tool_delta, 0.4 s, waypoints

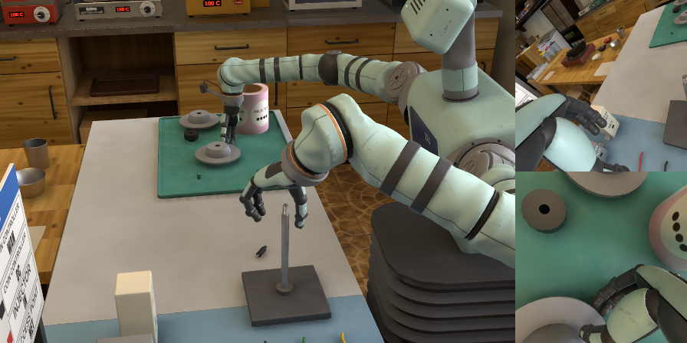R -105 749 1621, -20 72 -66, 21 69 69, 21, tips 12 22 104, 18 56 106, 4 55 104. L 25 473 765, 8 98 15, 89 0 -46, 50, tips 13 -8 105, 18 -71 105, 4 -70 105. Base. Camera 776, -1 46 89, 100 1 0

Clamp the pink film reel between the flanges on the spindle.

R500497506500500500501t500502500i500498500m500502501 L500500501500500500501t500500500i500500500 B500500500
